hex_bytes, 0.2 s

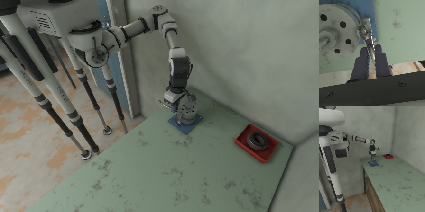R 76 516 455, 0 100 -1, -66 -1 -75, 12. Base. Camera 624, 1 74 68, 100 -1 0

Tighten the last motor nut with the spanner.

8037B98017EB7F59C3FFC800800800
